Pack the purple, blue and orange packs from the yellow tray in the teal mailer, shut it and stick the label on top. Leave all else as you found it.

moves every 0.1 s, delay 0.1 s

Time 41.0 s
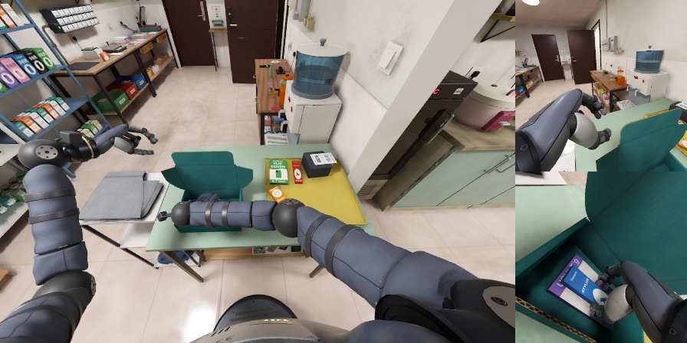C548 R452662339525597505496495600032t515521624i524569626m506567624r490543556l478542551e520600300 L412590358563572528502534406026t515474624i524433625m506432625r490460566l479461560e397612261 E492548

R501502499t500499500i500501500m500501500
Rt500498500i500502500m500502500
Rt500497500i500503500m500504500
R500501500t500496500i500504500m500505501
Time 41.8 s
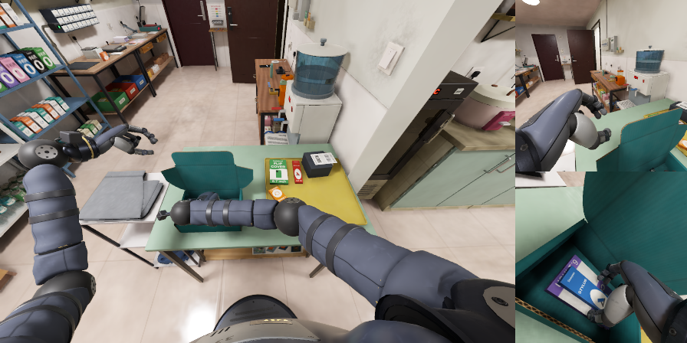C548 R453659339525597505496496600068t515505625i524588626m506588625r490541559l478541553e521600300 L412590358563572528502534406026t515474624i524433625m506432625r490460566l479461560e397612261 E492548

R512456501500501500500i499508499r500500502e515484518
R519457500500503501500r500500502l500500502e520478523
R533471498502507503500r500500502e532486521
R546488496503510505500r500500502e542493517
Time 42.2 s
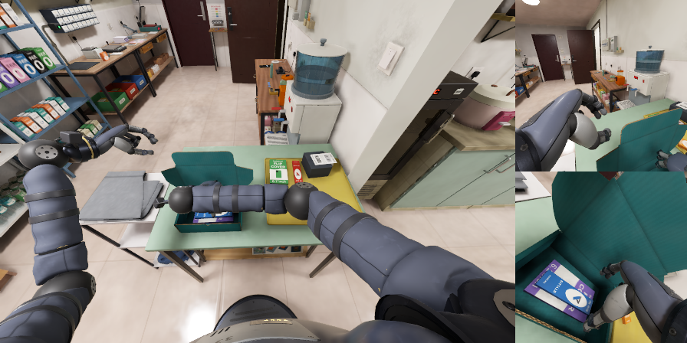C548 R459641339523597505499495600093t515492624i523601625m506601625r490541563l478539557e528594308 L412590358563572528502534406026t515474624i524433625m506432625r490460566l479461560e397612261 E492548

R552497494503512506500r500500502l501500502e548500511
R554499494503513506500r500500502e548505504
R553502494503513506500e548509498
R552502495503513506500e548509495
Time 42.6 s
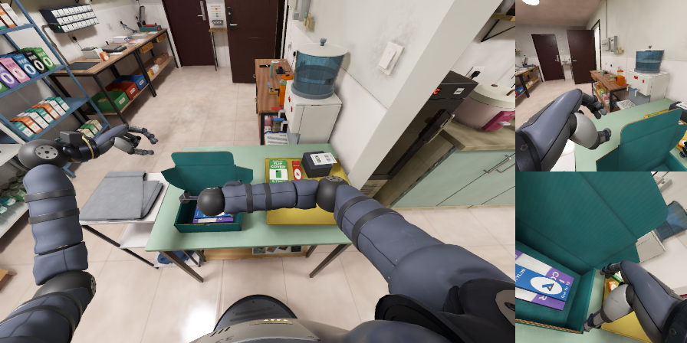C548 R481640336515599507517491598093t515492624i523601625m506601625r490541565l479539559e548593313 L412591358563572528502534406026t515474624i524433625m506432625r490460566l479461560e397612260 E492548

R548503500503514506500e544508493
R543504507504515507500e538506491
R536506513504516508500e531505491
R530507517504516508500
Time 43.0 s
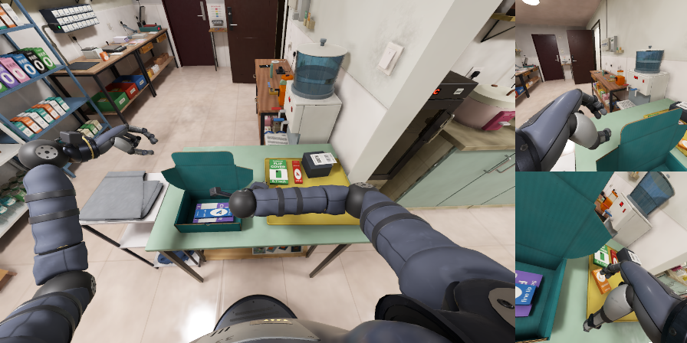C548 R501641338506599510539488592093t515492624i523601625m506601625r490541566l479539560e567597310 L412590358563572528502534406026t515474624i524433625m506432625r490460566l479461560e397612261 E492548

R525507520504515507500
R522507521504515507500
R521508522505515508500
R521508522505515508500
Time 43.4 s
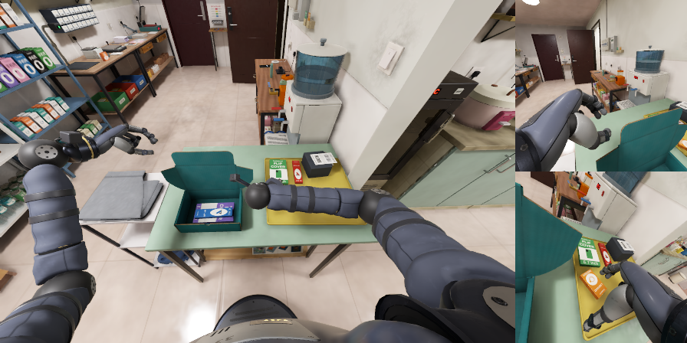C548 R511644347497599516560489579093t515492624i523601625m506601625r490541566l479539560e577599306 L412590358563572528502534406026t515474624i524433625m506432625r490460566l479461560e397612261 E492548

R521508523505515507500
R521509522504516508500e508501495
R520513521504516508500
R517517518504514507500
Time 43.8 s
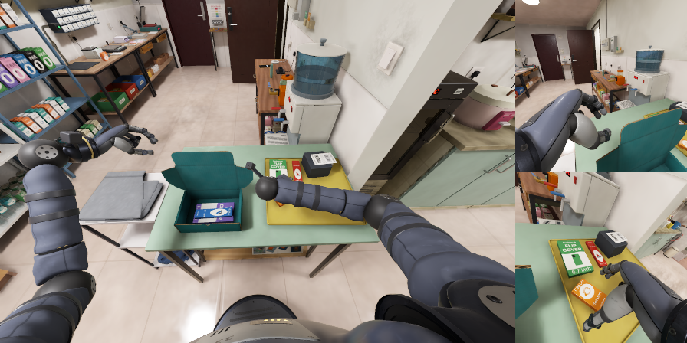C548 R520648357490596524578493562093t515492624i523601625m506601625r490541566l479539560e581601303 L412591358563572528502534406026t515474624i524433625m506432625r490460566l479461560e397612261 E492548

R510523510504511505500
R504523504503507504500
R501516500501503502500
hold
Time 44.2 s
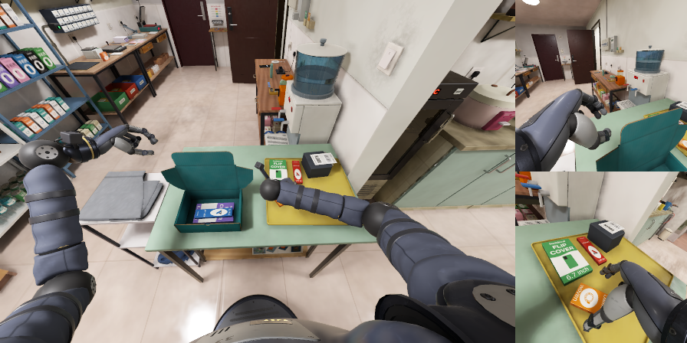C548 R524657361486594530586497550093t515492624i523601625m506601625r490541566l479539560e581604300 L412591358563572528502534406026t515474624i524433625m506432625r490460566l479461560e397612260 E492548

hold
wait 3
R499499500
hold
hold
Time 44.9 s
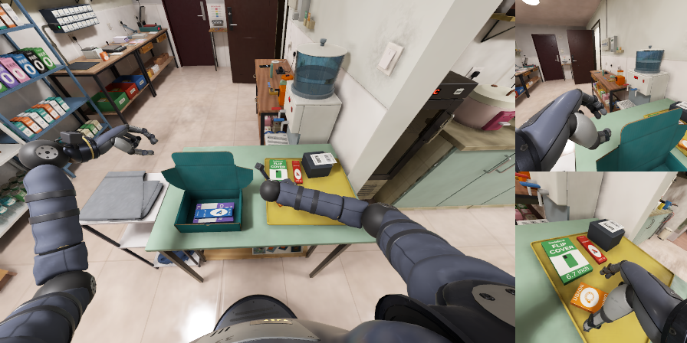C548 R524658361486594530586497550093t515492624i523601625m506601625r490541566l479539560e580605300 L412591358563572528502534406026t515474624i524433625m506432625r490460566l479461560e397612261 E492548

hold
R500508500t500504500i500495500m500495500
R500515500
R500515500t500504500i500495500m500495500
R500512500t500504500i500495500m500495500
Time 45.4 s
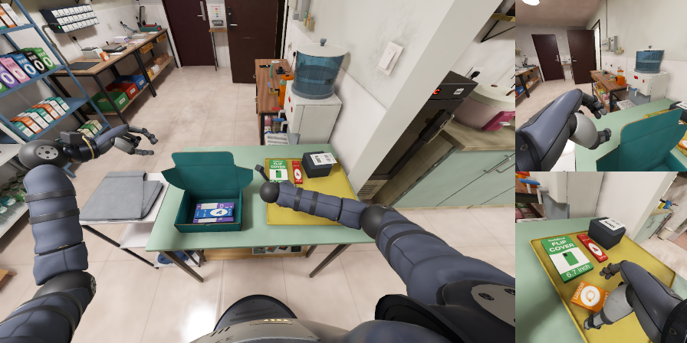C548 R524661361486594530586497550086t515496625i523597625m506597625r490541566l479539560e580606299 L412591358563572528502534406026t515474624i524433625m506432625r490460566l479461560e397612261 E492548

R501511499t500504500i500495500m500495500
R501510499t500504500i500495500m501495500
R500506500t500503500i500495500m501495500
Rt500503500i500495500m500495500
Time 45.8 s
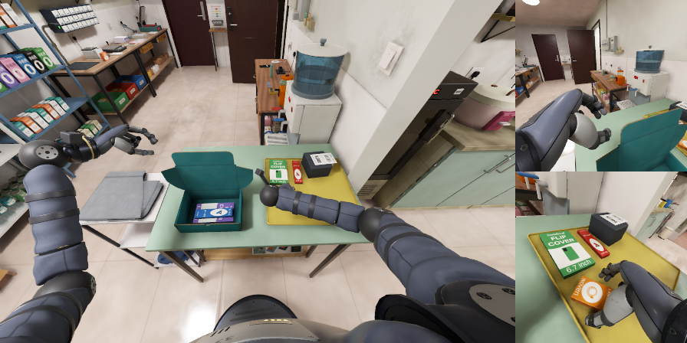C548 R524666361486594530587496550075t515501625i523591625m506591625r490541566l479539560e579608298 L412591358563572528502534406026t515474624i524433625m506432625r490460566l479461560e397612261 E492548

R500500500t500503500i501495500m500495500
Rt500503500i501495500m500495500
Rt500503500i500495500m500495500
Rt500503500i500495500m500495500
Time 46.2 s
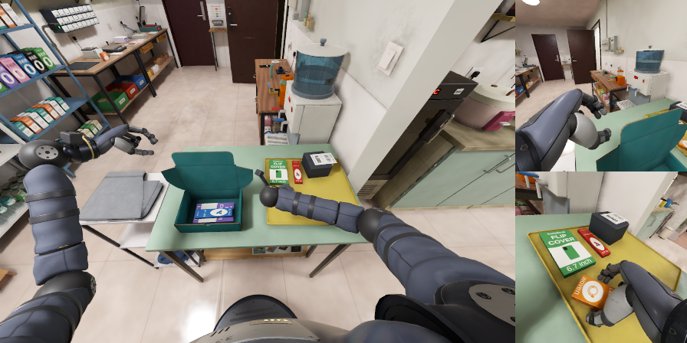C548 R524666361486594530586497550065t515504625i524584625m506585625r490541566l479539560e578608298 L412591358563572528502534406026t515474624i524433625m506432625r490460566l479461560e397612260 E492548

Rt500504500i500495500m500495500
Ri500495500m500495500
Rt500504500i500495500m500495500
Rt500504500i500495500m500495500
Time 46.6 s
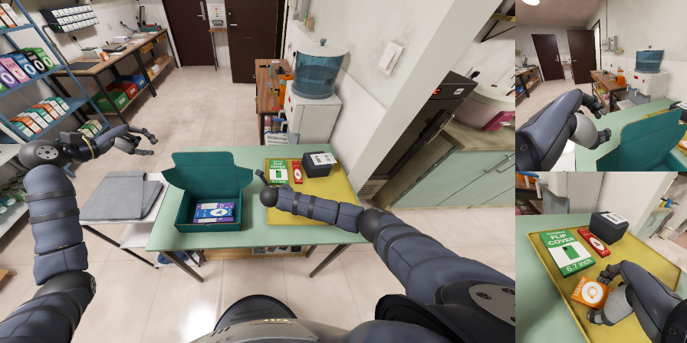C548 R524666361486594530586497550055t515508625i524578625m506579625r490541566l479539560e578608298 L412591358563572528502534406026t515474624i524433625m506432625r490460566l479461560e397612260 E492548

Rt500504500i500495500m500495500
Rt500500499i500499500m500499500
Rt500506499i499498499m500498499l500500499
Rt501512499i499496499m500496499r500500497l500500497
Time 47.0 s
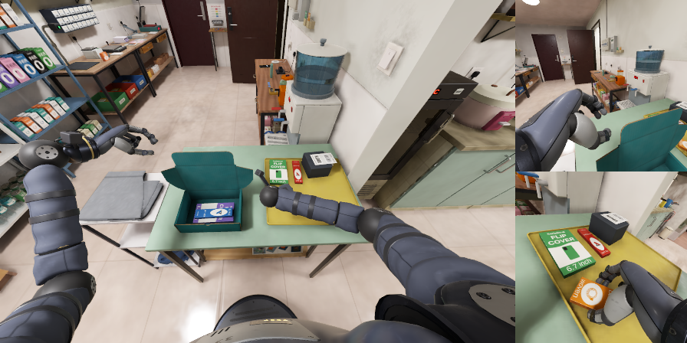C548 R524666361486594530586497550050t515509624i524574626m506575625r490541566l479539560e578608298 L412591358563572528502534406026t515474624i524433625m506432625r490460566l479461560e397612261 E492548

R500498500t501516499i499493499m500494498
R500488500500499500500r500500497l501500497
R500475500500498500500t501515499i500490499m500492498r500500497l501501498
R500462499500496500500l501501498
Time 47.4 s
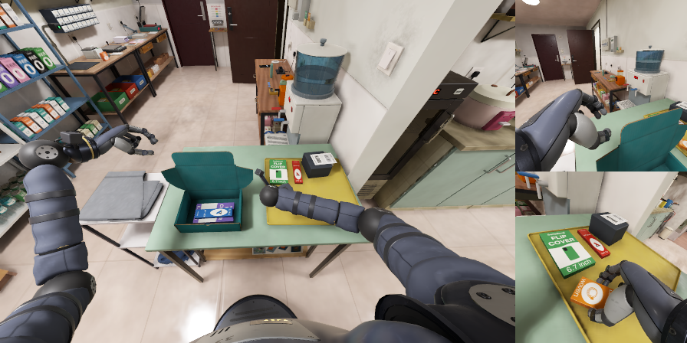C548 R524664361486594530586496551048t515512624i523574625m507575625r490541563l479539557e579607298 L412591358563572528502534406026t515474624i524433625m506432625r490460566l479461560e397612260 E492548

R499454497500494500500r500500497l500500498
R496455492500490500500t501516498i499492498l500500498e516483507
R491460485500486500500r500501497l500500498e516484506
R489470480500483500500e515488502
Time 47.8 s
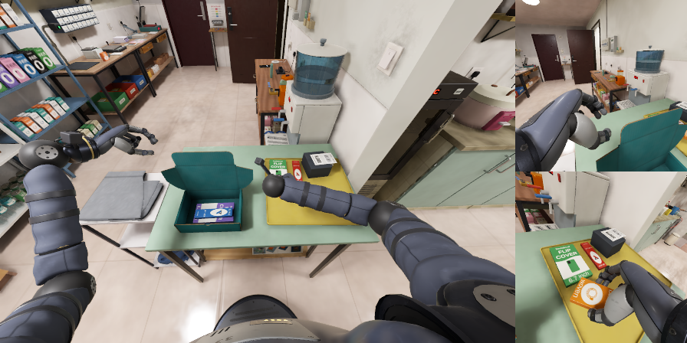C548 R523646360483594529581496559047t515511624i524573626m507574625r490541559l479540554e585602301 L412591358563572528502534406026t515474624i524433625m506432625r490460566l479461560e397612260 E492548

R487480477500482500500r499501498l500501498e514492499
R486486476500482500500e511493498
R485488477500483500500
R484489478500483500500r500501499l500501499
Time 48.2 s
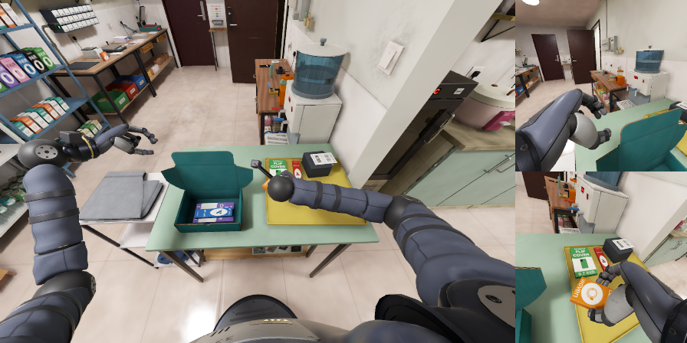C548 R517636350477594524563496578047t515511624i524573625m507574625r490542557l479541552e591597301 L412590358563572528502534406026t515474624i524433625m506432625r490460566l479461560e397612261 E492548

R480491478499482500500
R475493480499482500500
R469494482500483500500
R461497486500483501500e481501510
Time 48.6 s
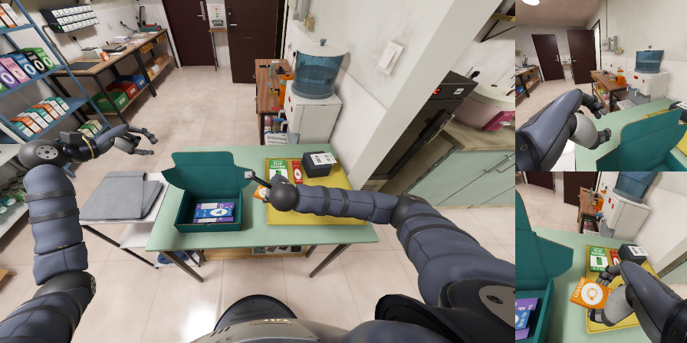C548 R508632340472595516540496592047t515511624i524573625m507574625r490542556l478542551e592596301 L412590358563572528502534406026t515474624i524433625m506432625r490460566l479461560e397612261 E492548

R454500490500484501500e473501513
R451503495500487500500e465504513
R450506500500490500500e460505512
R450508502500492500500e459505510
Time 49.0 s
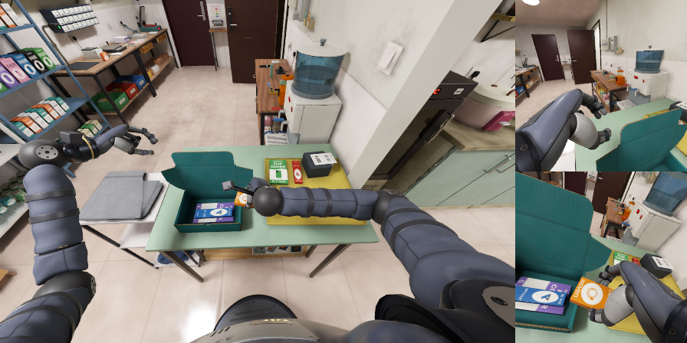C548 R489632335468594509518496598047t515511624i524573625m507574625r490542556l478542551e580597306 L412591358563572528502534406026t515474624i524433625m506432625r490460566l479461560e397612261 E492548

R450507503500492501500e459503508
R450507503500492501500e460502506
R452507503500492500500e460501504
R460506502500494500500e467500502
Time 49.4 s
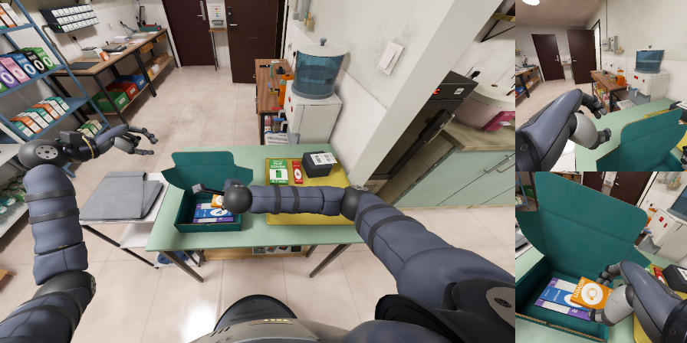C548 R467635336467594505505497600047t515511624i524573625m507574625r490542556l478542551e562599310 L412590358563572528502534406026t515474624i524433625m506432625r490460566l479461560e397612261 E492548

R471504502500496501500e476499500
R485502501
R496501500
hold
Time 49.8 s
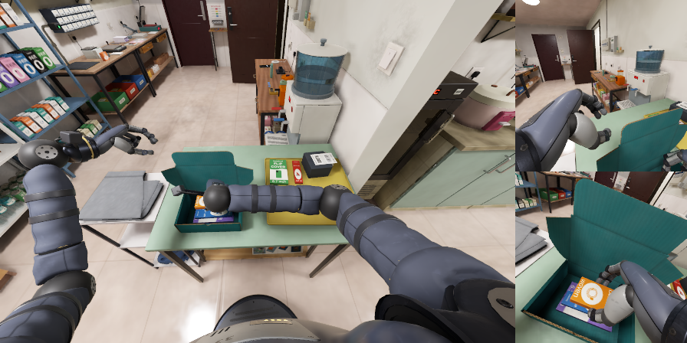C548 R453637337467594503499497600047t515511624i524573625m507574625r490542556l478542551e551599310 L412591358563572528502534406026t515474624i524433625m506432625r490460566l479461560e397612261 E492548

hold
R500499500500499500500
hold
R500505501 L512499500
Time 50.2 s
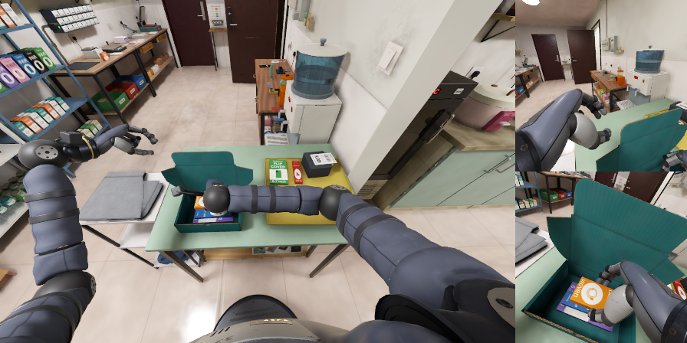C548 R453637337467594502498497600047t515511624i524573625m507574625r490542556l478542551e551599310 L412591358563572528502534406026t515474624i524433625m506432625r490460566l479461560e397612261 E492548

R501515502 L534499500500499499500e516510502
R501526502 L549500501e522514503
R502535503 L553500501e522512504
R501537503 L541499501
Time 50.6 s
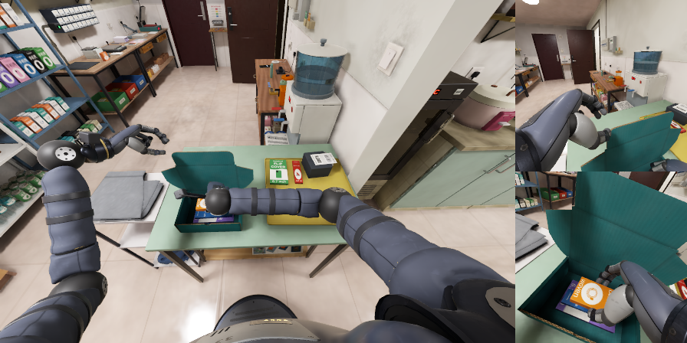C548 R453644338467594502498497600047t515511624i524573625m507574625r490542556l478542551e551601309 L424590358564572528503534406026t515474624i524433625m506432625r490460566l479461560e403616261 E492548

R500532502 L519500500
R499524501e498506495
R499515500
R500506500501500500500
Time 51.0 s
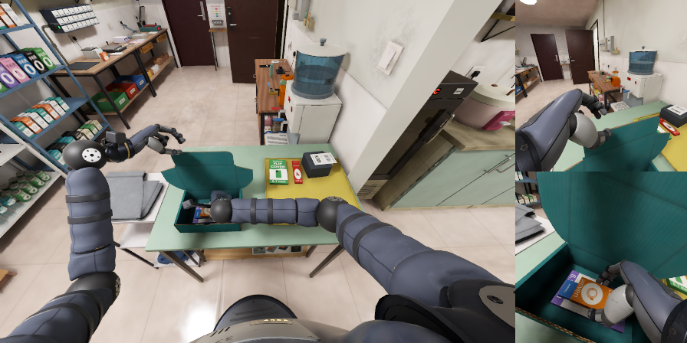C548 R453658339467594502498497600047t515511624i524573625m507574625r490542556l478542551e550605305 L435590358564572529503534406026t515474624i524433625m506432625r490460566l479461560e407618262 E492548

R501502500
hold
hold
hold
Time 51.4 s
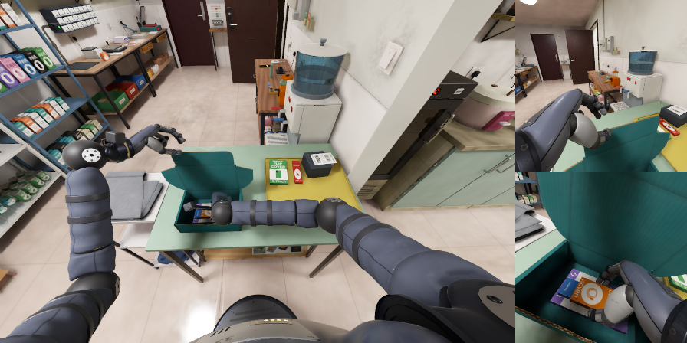C548 R453659339467594503498496600047t515511624i524573625m507574625r490542556l478542551e550606304 L435590358564572528503534406026t515474624i524433625m506432625r490460566l479461560e407618262 E492548

hold
R500499500t501512499i499494499m499495499 L500509500t500497500i500503500m500504500
Rt500504500i500498500m500498500 L501519500t500496500i500504500
Rt500499500i500501500m500501500 L501523500m500505500
